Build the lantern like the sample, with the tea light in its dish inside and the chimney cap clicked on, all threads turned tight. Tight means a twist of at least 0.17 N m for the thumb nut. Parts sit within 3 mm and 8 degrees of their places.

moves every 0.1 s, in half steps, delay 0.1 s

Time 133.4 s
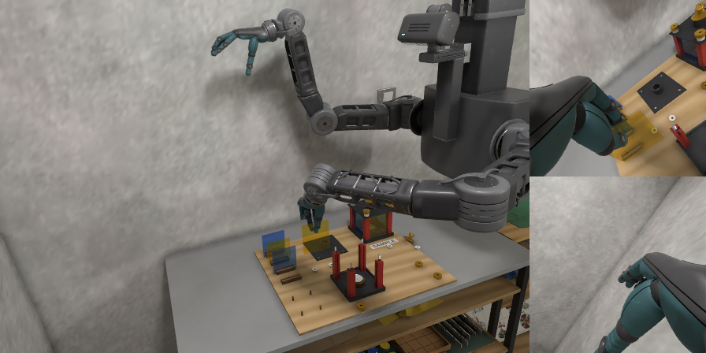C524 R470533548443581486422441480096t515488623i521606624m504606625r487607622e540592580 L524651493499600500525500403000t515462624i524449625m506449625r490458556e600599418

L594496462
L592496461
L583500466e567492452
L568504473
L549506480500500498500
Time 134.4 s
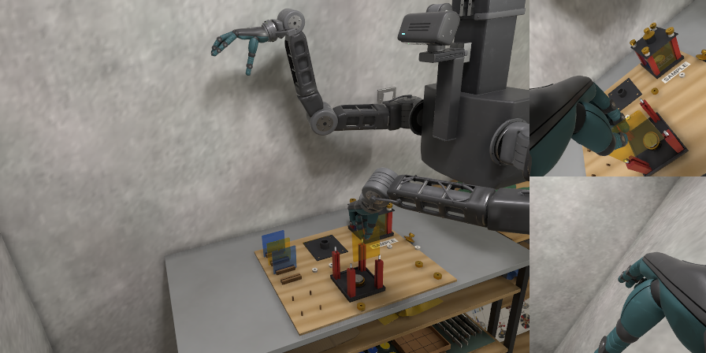C524 R470533548443581486422441480096t515488623i521606624m504606625r487607622e540592580 L556652480500600500525500403000t515462624i524449625m506449625r490458556e626597398

L500500500502498500500
L500502502504496501500
L500506502506496503500
L498508504508494503500
L499516504506494503500
L500522502504496501500
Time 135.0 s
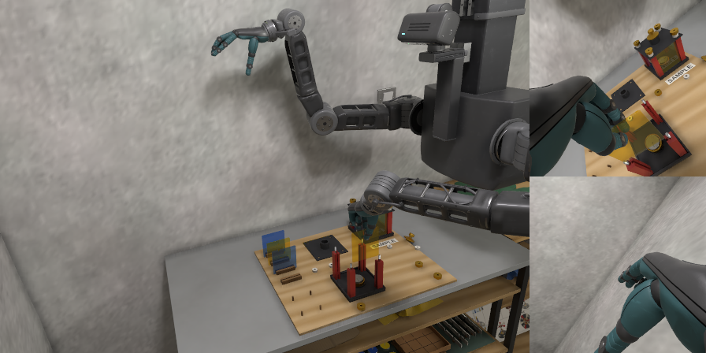C524 R470533548443581486422441480096t515488623i521606624m504606625r487607622e540592580 L555653481498600504528504404000t515462624i524449625m506449625r490458556e628599397

L502526502
L500526500502500500500t502487496i498508497m499505498r500499499
L500524500
L500520500
L500514500
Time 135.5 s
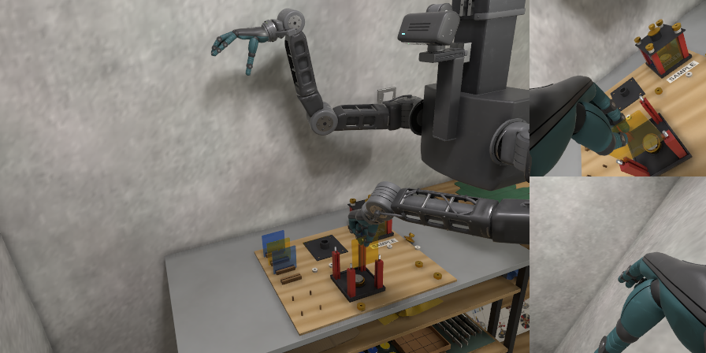C524 R470533548443581487422441480096t515488623i521606624m504606625r487607622e540592580 L555659481498600506530506405000t515462624i524449625m506448625r490457556e628602397

L502512500
Lm500507497
hold
L500502500
hold
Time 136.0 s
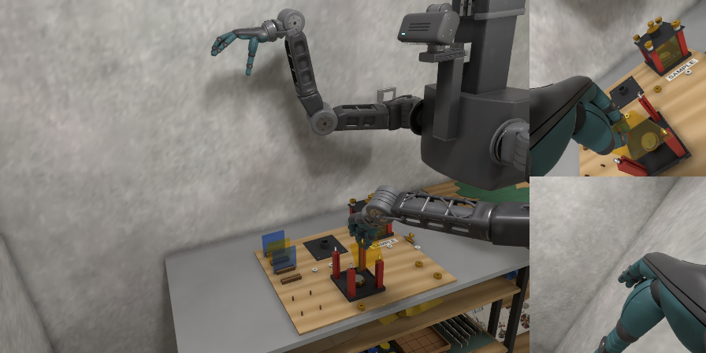C524 R470533548443581486422441480096t515488623i521606624m504606625r487607622e540592580 L555661481498600506530506405000t515462624i524449625m507448626r490457555e628603397

hold
L500498500
L500492500
L500486500
L500480500
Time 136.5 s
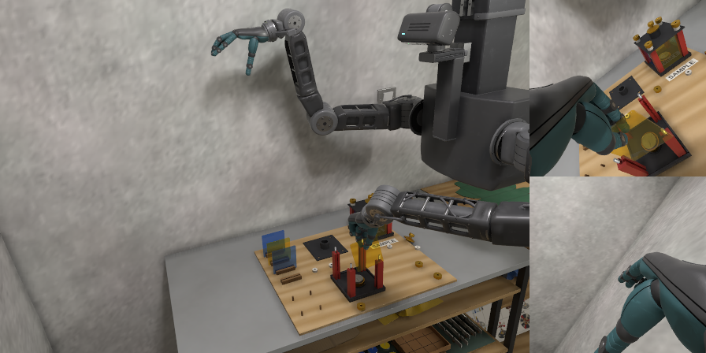C524 R470533548443581487422441480096t515488623i521606624m504606625r487607622e540592580 L555661481498600506530506405000t515462624i524449625m507448626r490457555e628603397

L500476500
L500474500t503487495i498507497m499508495e500480498
Re501500496 L500474500e500482500
L500476500
L500484500
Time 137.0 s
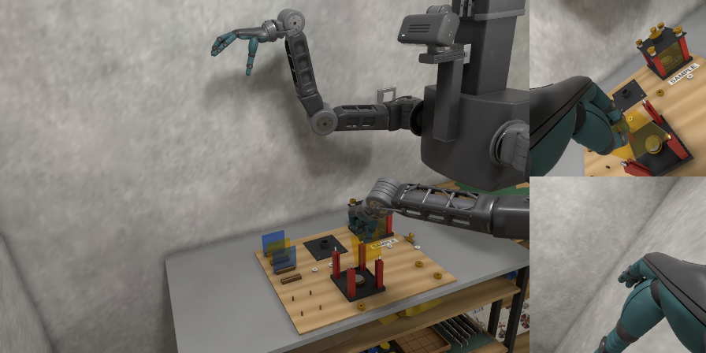C524 R470533548443581486422441480096t515488623i521606624m504606625r487607622e541592580 L555655481497600506530506405000t516462624i524449625m507449625r490457555e628600397

L500490500
Lt503487496m499506497
hold
hold
L500502500499500504500
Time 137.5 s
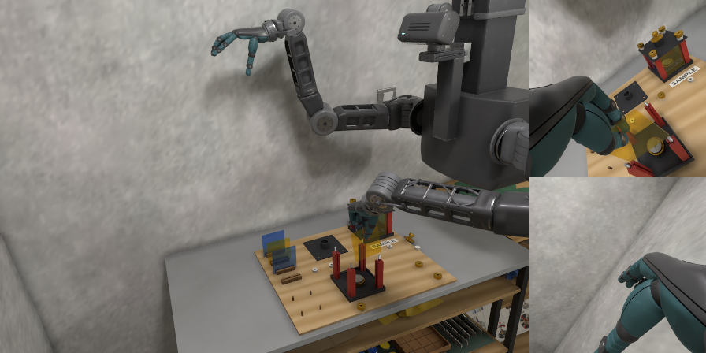C524 R470533548443581486422441480096t515488623i521606624m504606625r487607622e541592580 L555652481497600506530506405000t516462624i524449625m506449625r490457555e628599397

L502502500499498510500
L504506501500498516500
L506508501500498518500
L504516501500498516500
L502522500501500510500
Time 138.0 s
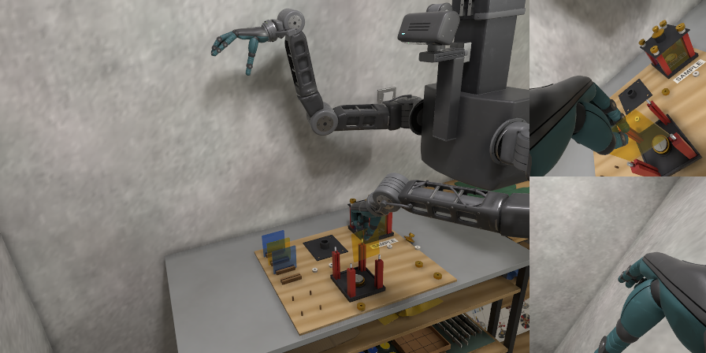C524 R470533548443581486422441480096t515488623i521606624m504606625r487607622e541592580 L556653481488599505530509405000t516462624i524449625m506449625r490457555e632599395

L502526502501500506500
L500526500
L500524500
L500520500
L500514500
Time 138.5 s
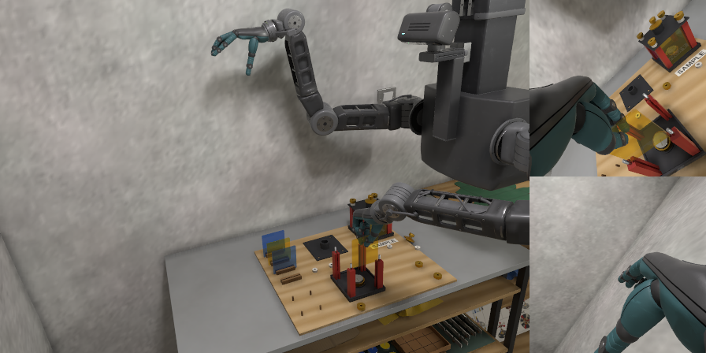C524 R470533548443581486422441480096t515488623i521606624m504606625r487607622e541592580 L556660481482598505530511405000t516462624i524449625m506449625r490457555e634602395

L500508500
L500504500
hold
hold
hold
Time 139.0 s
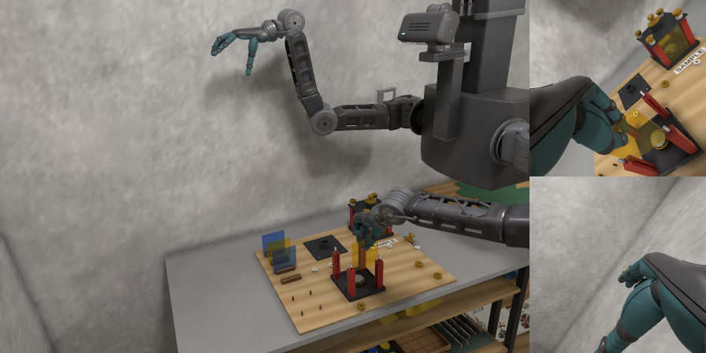C524 R470533548443581486422441480096t515488623i521606624m504606625r487607622e541592580 L556662481482598505530511405000t516462624i524449625m506449625r490457555e634603395

L500506500
L500514500
L500526500
L500536500500500502500e496504501
L500544500e498512502
L500550500e496516503
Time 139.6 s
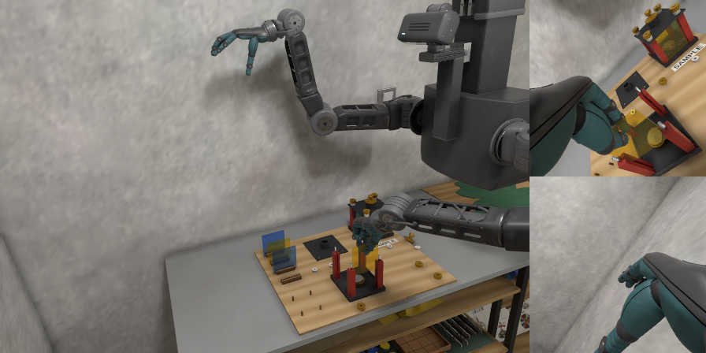C524 R470533548443581486422441480096t515488623i521606624m504606625r487607622e541592580 L556667481482598505530511405000t516462624i524449625m506449625r490457555e633604395

L500558500500498500500
L500560500
L500552500
L500542500
L500528500
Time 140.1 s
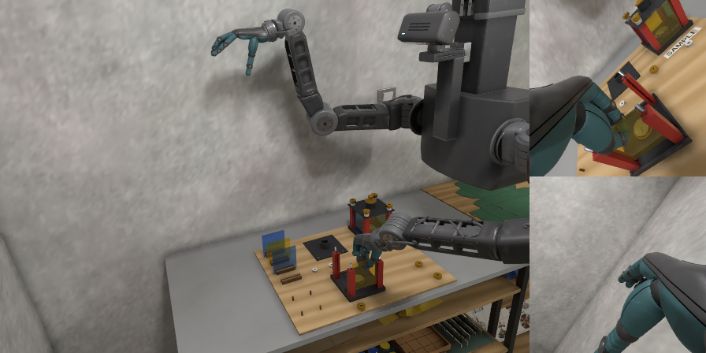C524 R470533548443581487422441480096t515488623i521606624m504606625r487607622e541592580 L556681481481598505531511405000t516462624i524449625m506449625r490457555e632610397

L500514500t501490497i498505498m499505497
Lt500497499i499502499m500502499
Lt500501500i500499500m500499500
L500504500t500503500i501497500m500497500
Lt500505500i500495500m500495500
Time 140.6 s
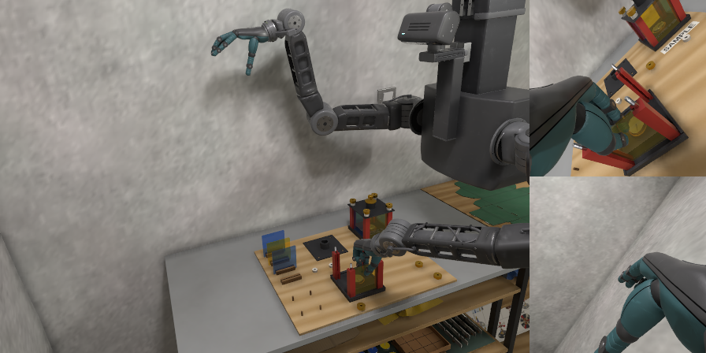C524 R470533548443581486422441480096t515488623i521606624m504606625r487607622e540592580 L556685481481598505531511405001t515464624i524448625m506448625r490457555e631611397

Lt500512500i500484500m500485500r500502505
Lt500508500i500488500m500488500r500501505
Lt500504500i500492500m500492500r500501505
Lt500499500r500501506
hold
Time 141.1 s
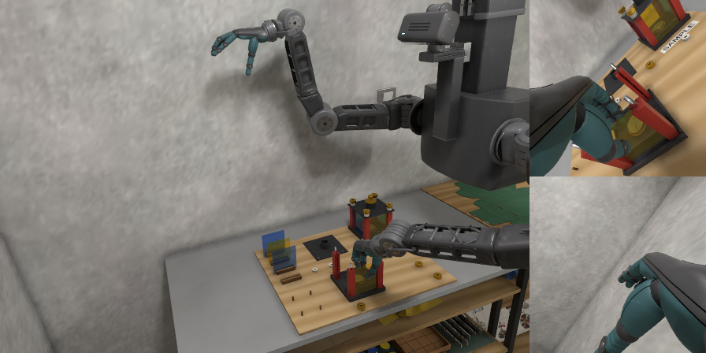C524 R470533548443581486422441480096t515488623i521606624m504606625r487607622e540592580 L556685481481598505531511405024t515473624i524435625m506434625r490458561e631612397

Lr500501504
hold
Lr500500501
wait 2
L500490500
L500478500
L500460500
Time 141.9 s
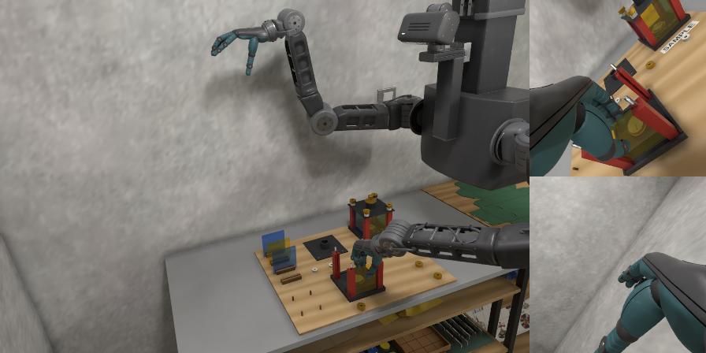C524 R470533548443581486422441480096t515488623i521606624m504606625r487607622e541592580 L556684481481598505531511405022t515472624i524435625m506434625r490460566e631611397

L500446500
L500438500e507474493
L500440500e505474495
L500454500e502478496
L500470500
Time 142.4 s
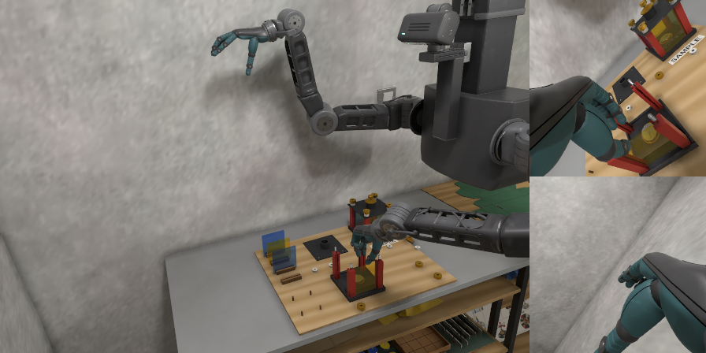C524 R470533548443581486422441480096t515488623i521606624m504606625r487607622e541592580 L556671481481598505531511405022t515472624i524435625m506434625r490460566e633606395

L500486500
hold
hold
hold
B504500500
B515500500
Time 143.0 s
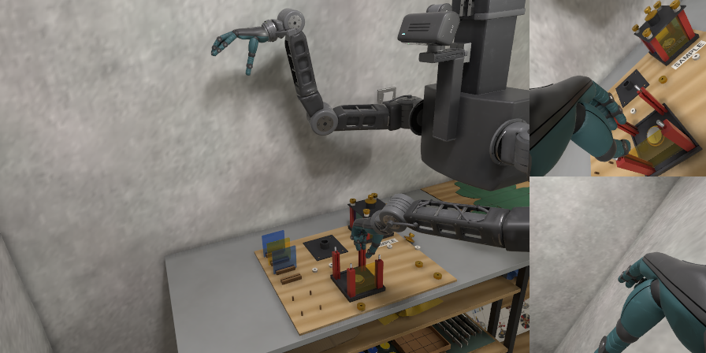C524 R470533548443581486422441480096t515488623i521606624m504606625r487607622e541592580 L556667481481598505531511405022t515472624i524435625m506434625r490460566e633604395

B532500500
L492498497 B546500500
B554500499
B553500499
B546500500
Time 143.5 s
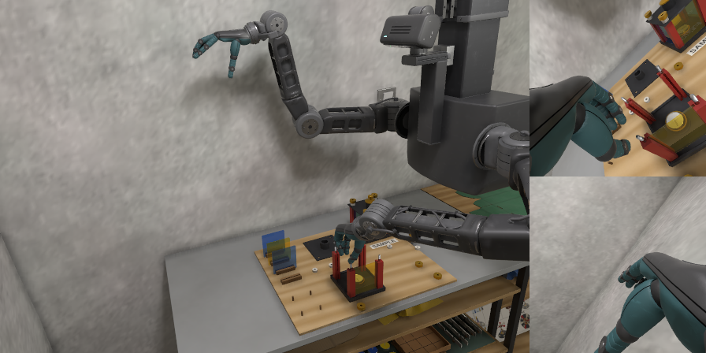C524 R453532542443581486422441481096t515488623i521606624m504606625r487607622e524592574 L539667476481598505531511405022t515472624i524435625m506434625r490460566e617604390

B533500500
B516500500
hold
hold
hold
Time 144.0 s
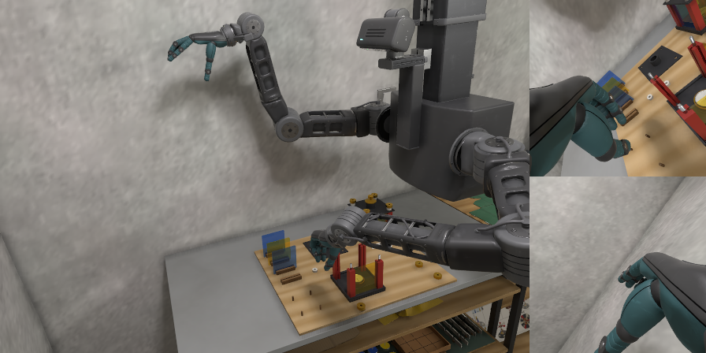C524 R439532538443581487422441481096t515488623i521606624m504606625r487607622e510592570 L525667471481598505530511405022t515472624i524435625m506434625r490460566e603604385

hold
hold
hold
L495502509
L485504522498500498500
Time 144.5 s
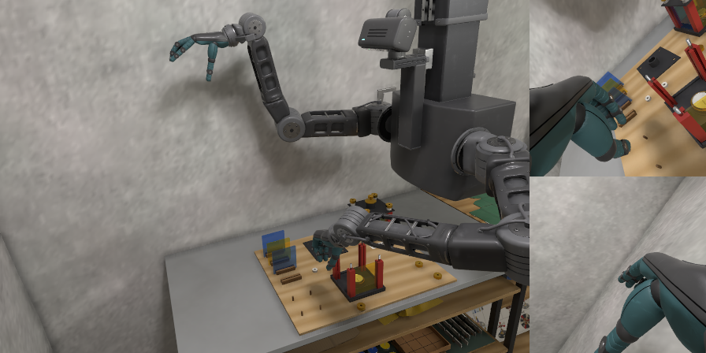C524 R440533538443581487422441481096t515488623i521606624m504606625r487607622e511592570 L526667471481598505531511405022t515472624i524435625m506434625r490460566e603604385

L473506541499502496500
L463508554497502494500t500501500i500499500
L453512570497502492500
L445514582497504490500m500499500e403504566
L440516587497504490500e403506576
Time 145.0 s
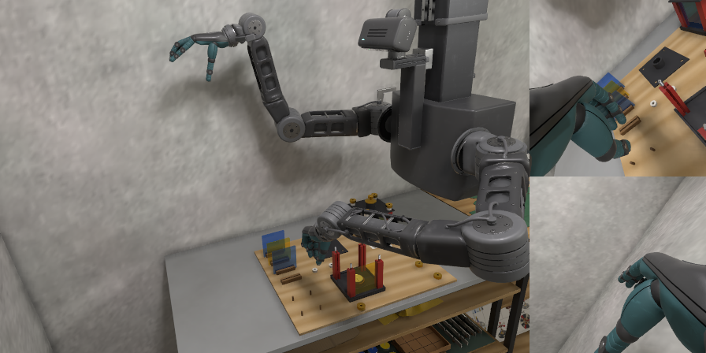C524 R440533538443581487422441481096t515488623i521606624m504606625r487607622e511592570 L518669482486599503530507405023t515472624i524434625m506434625r490460566e589606392

L440514587497504492500t500501500e411508583
L442516587497504492500e422512585
L445514586497504492500i500499500m500499500
L450512576497502492500
L458510563497502494500
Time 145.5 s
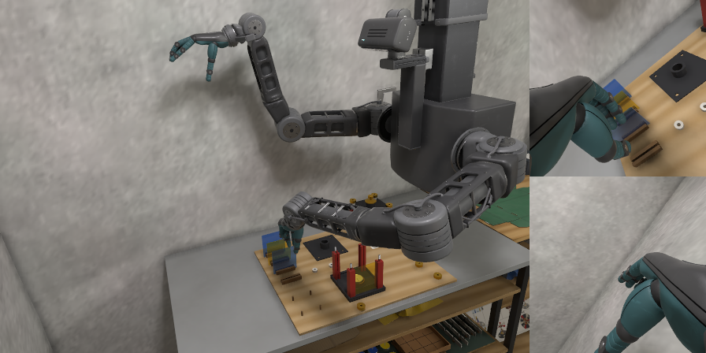C524 R440533538443581487422441481096t515488623i521606624m504606625r487607622e511592570 L503673505496600501526502404025t515473624i524433625m506433625r490460566e566608414

L470508545499502496500
L480506530
L490502513500500500500
hold
hold
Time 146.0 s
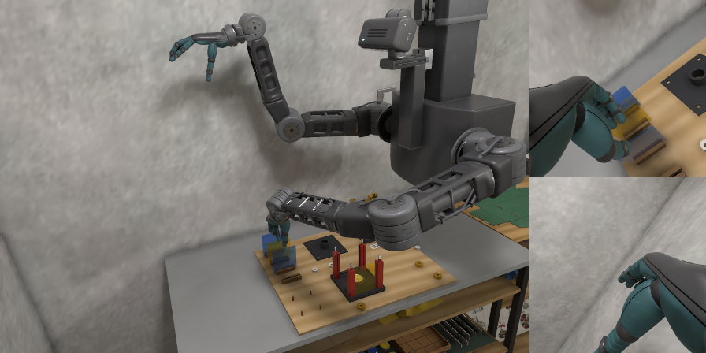C524 R440533538443581487422441481096t515488623i521606624m504606625r487607622e511592570 L495675516500600500525500403026t515473624i524433625m506433625r490460566e559611427

hold
L500508500
L498520498
L498534498e499510506
L500540500
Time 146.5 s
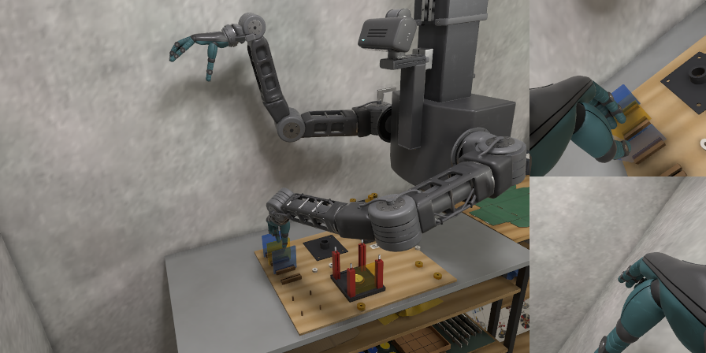C524 R440533538443581487422441481096t515488623i521606624m504606625r487607622e511592570 L495677516500600500525500403026t515473624i524433625m506433625r490460566e559612427

L500538500
L500534500
L500522500
L500512500
L500504500
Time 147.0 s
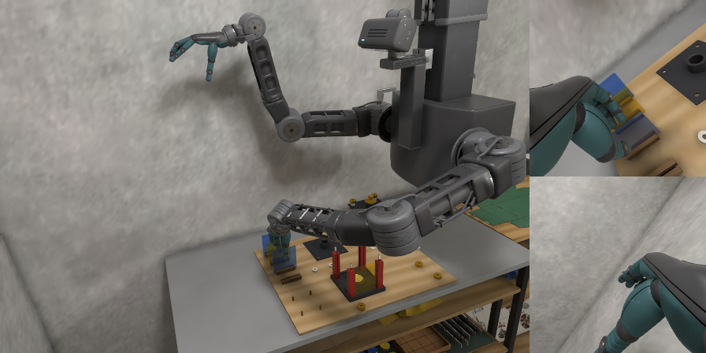C524 R440533538443581487422441481096t515488623i521606624m504606625r487607622e511592570 L495686515500600500525500403026t515473624i524433625m506433625r490460566e559616429

L500502500
hold
Lt500495500i500505500m500505500
hold
Li500505500m500505500
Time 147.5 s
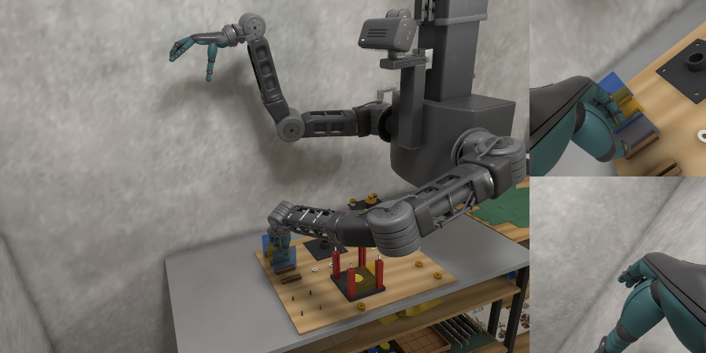C524 R440533538443581487422441481096t515488623i521606624m504606625r487607622e511592570 L495687515500600500525500403022t515471624i524435625m506435625r490460566e559617429

Lt500496500i500505500m500505500
Lt500496500i500505500m500505500
Li500505500m500505500
Lt500496500i500505500m500505500
Lt500496500i500505500m500505500
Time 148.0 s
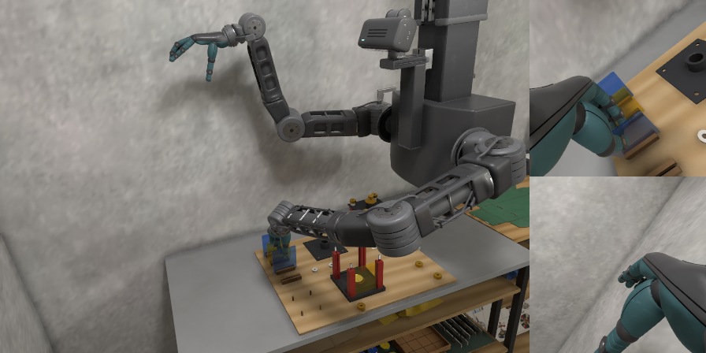C524 R440533538443581487422441481096t515488623i521606624m504606625r487607622e511592570 L495686515500600500525500403008t515465624i524442626m506442625r490460566e559617429

Lt500496500i500506500m500505500
Lt500496500i500505500m500505500
Lt500499499i499502499m500501499
Lt500493497i498503498m500502498r500500499
Lt501488495i498505497m499504497r500500497
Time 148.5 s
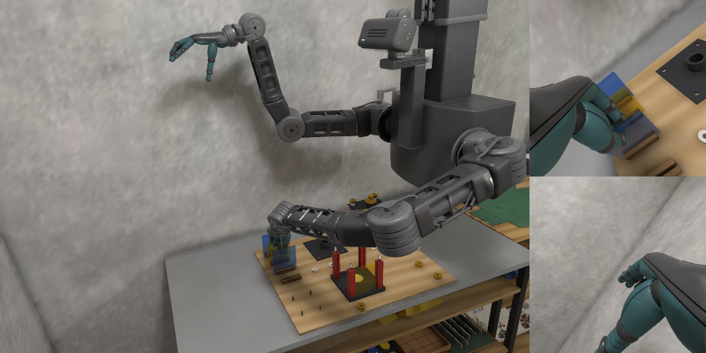C524 R440533538443581487422441481096t515488623i521606624m504606625r487607622e511592570 L495686515500600500525500403001t515463625i524447626m506448625r490460566e559617429

Lt501485495i498507497m499505497
Lt501487496r500500497
Lr500500497
hold
Lr500500497
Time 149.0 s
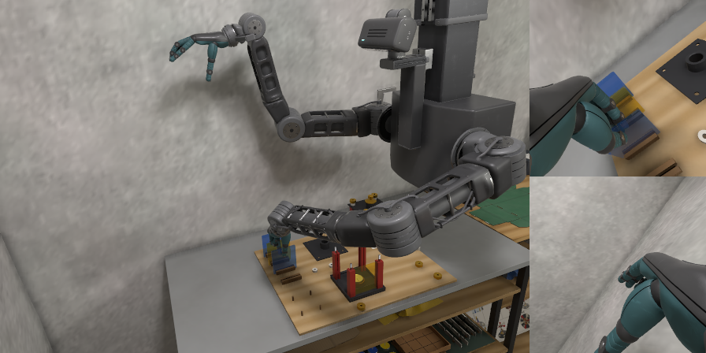C524 R440533538443581487422441481096t515488623i521606624m504606625r487607622e511592570 L495686515500600500525500403000t515461624i523447625m506448625r490459561e559617429

hold
L500498500r500499497
L500488500
L500474500
L498454500m500505498r500499498
L500434500
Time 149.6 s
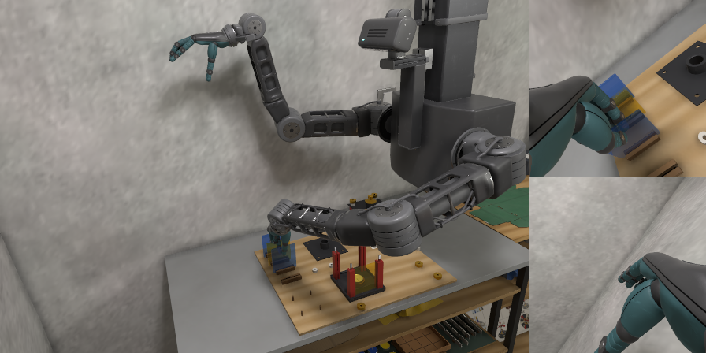C524 R440533538443581487422441481096t515488623i521606624m504606625r487607622e511592570 L495684515500600500525500403000t515461624i523447625m506448625r490459557e559616429

L500416500500504500500e495452489
L500402500500508500500
L502400498498514500500
L508408497500522498500
L519426494500530498500
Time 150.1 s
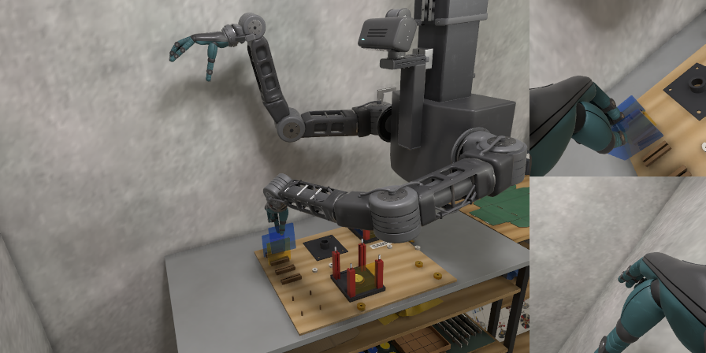C524 R440533538443581487422441481096t515488623i521606624m504606625r487607622e511592570 L495662515499600500520500402000t515461624i523447625m506447625r490458556e558605426

L527446491500534498500
L542466487500536500500e506488487
L552484485500536500500
L559496481500536500500
L561500482500536498500
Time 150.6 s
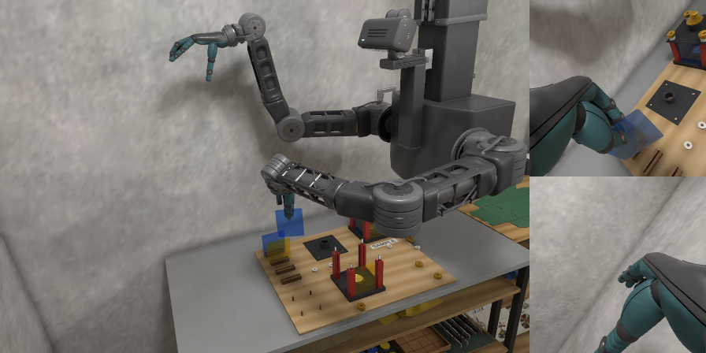C524 R440533538443581487422441481096t515488623i521606624m504606625r487607622e511592570 L504649513499600500490500401000t515461624i523447625m506447625r490458556e559602424

L561500482500538498500
L561502482498538498500
L561502482498538500500e510502483
L561500480500536500500e510500483
L563500480500536498500e510498483
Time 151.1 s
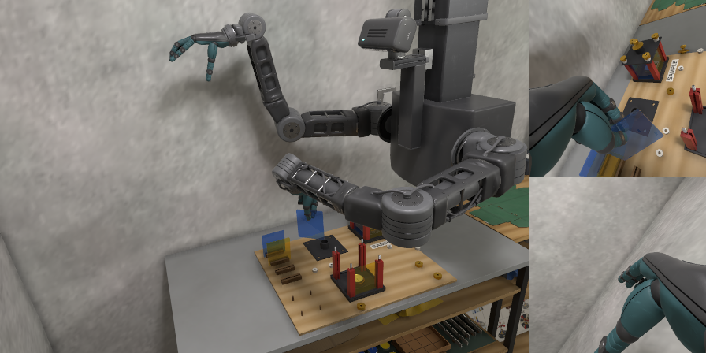C524 R440533538443581487422441481096t515488623i521606624m504606625r487607622e511592570 L520649508500600500457500410000t515461624i523447625m506447625r490458556e562604419

L563502480500536498500
L561500482500536500500
L561500482500538500500
L561500482500538498500
L561500482500536498500
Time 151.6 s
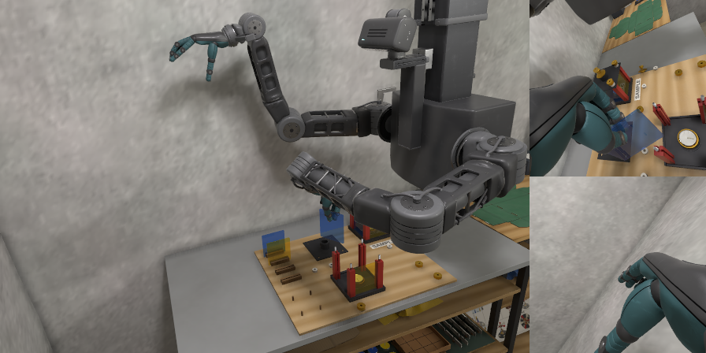C524 R440533538443581487422441481096t515488623i521606624m504606625r487607622e511592570 L537649503499600500430500429000t515461624i523447625m506447625r490458556e565605414

L561500480498536500500
L563502480498536500500e507496489
L561502482500536498500
L557504483500534498500
L548508484500530500500
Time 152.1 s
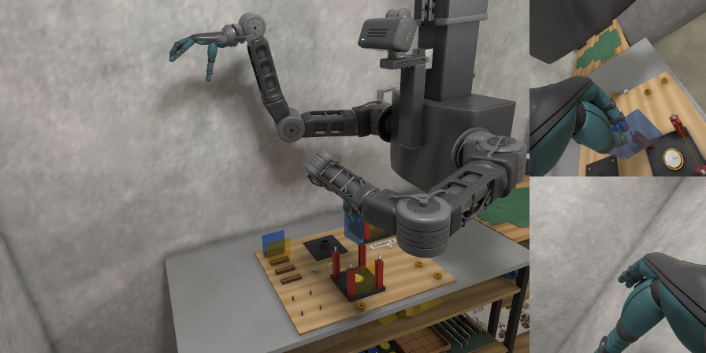C524 R440533538443581487422441481096t515488623i521606624m504606625r487607622e511592570 L553650498500600500410500456000t515461624i523447625m506447625r490458556e567605411

L540510489500524500500
L525510493500516498500
L515508496498508498500
L506504497498504500500
L502502498500502500500
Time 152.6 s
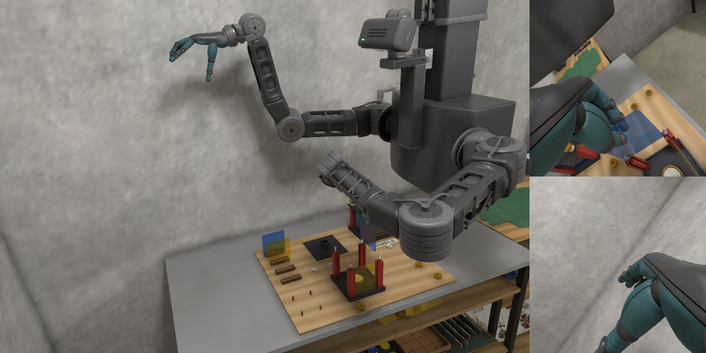C524 R440533538443581487422441481096t515488623i521606624m504606625r487607622e511592570 L562652496500600500404501473000t515461624i523447625m506447625r490458556e568607411

hold
hold
L500500502500498500500
L502502502502496498500
L504504501504496497500
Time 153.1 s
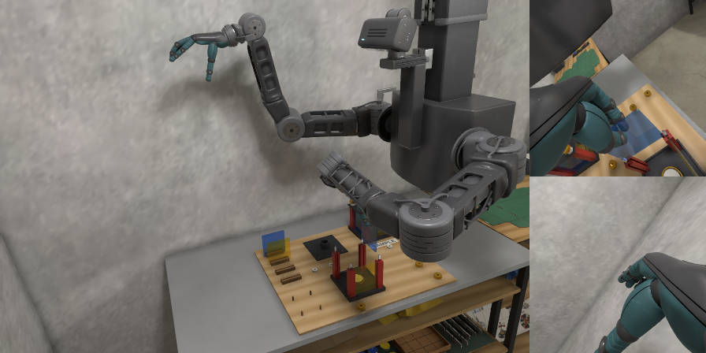C524 R440533538443581487422441481096t515488623i521606624m504606625r487607622e511592570 L562652496500600500403501474000t515461624i523447625m506447625r490458556e568607410

L504508501505494495500
L502514500504494497500
L502522500
L502526500e505508495
L500526500e502508498
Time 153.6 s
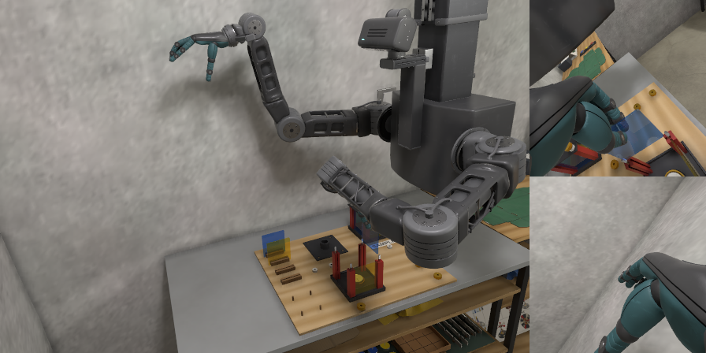C524 R440533538443581487422441481096t515488623i521606624m504606625r487607622e511592570 L563655496503600504405504470000t515461624i523447625m506447625r490458556e570610409

L498524500e502508498
L500520500e502508500
L500514500e502506498
L500508500e500502500
hold
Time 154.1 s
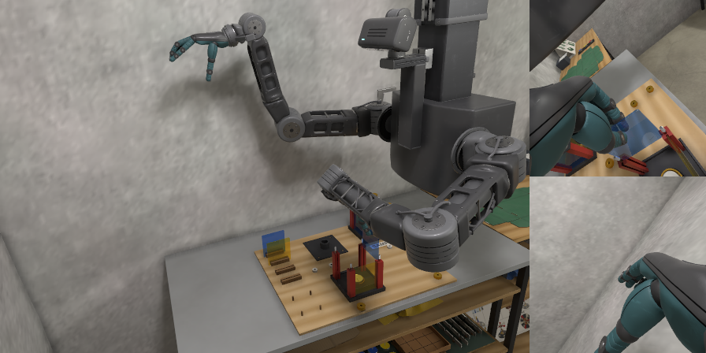C524 R440533538443581487422441481096t515488623i521606624m504606625r487607622e511592570 L563661496503600504405504470000t515461624i523447625m506447625r490458556e571612409

hold
hold
L500506500
L500516500
L500526500502500498500
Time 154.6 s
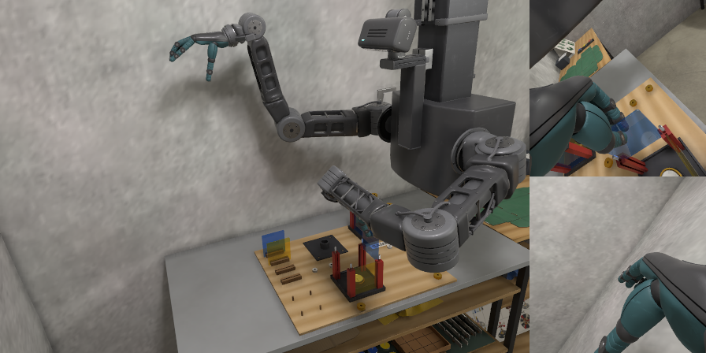C524 R440533538443581487422441481096t515488623i521606624m504606625r487607622e511592570 L563662496503600504405504470000t515461624i523447625m506447625r490458556e571612409

L502534500
L500544500
L500552500
L500558500500500502500e503520504
L500558500e503518504
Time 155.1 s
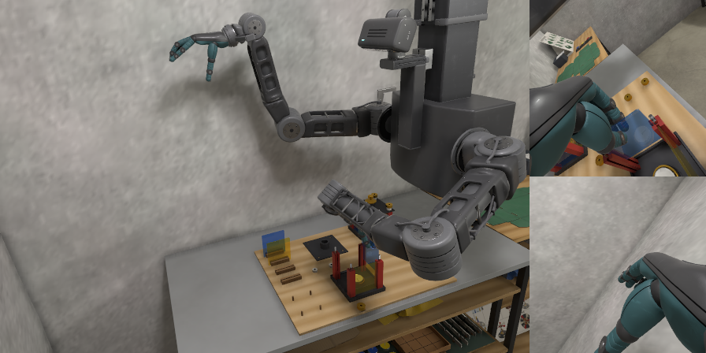C524 R440533538443581487422441481096t515488623i521606624m504606625r487607622e511592570 L563673496504600505405505470000t515461624i523447625m506447625r490458556e572618409

L500552500e503518504
L500542500
L500526500
L500514500t501491497i499505498r500499500
Lt500497499i500502499m500502499r500499500
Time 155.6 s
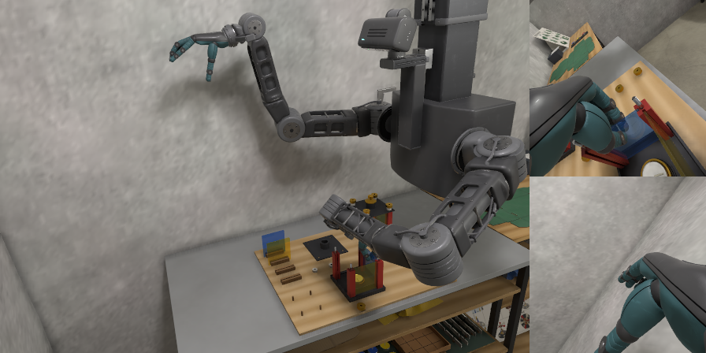C524 R440533538443581487421441481096t515488623i521606624m504606625r487607622e511592570 L563684496503600505405504470000t515461624i523447625m506447625r490458556e572622411

Lt500501500i500499500m500499500r500501500
Lt500503500i500497500m500496500r500501500
Lt500505500i500495500m500495500
Lt500511500i500488500m500488500r500501504
Lt500508500i500490500m500490500r500502507
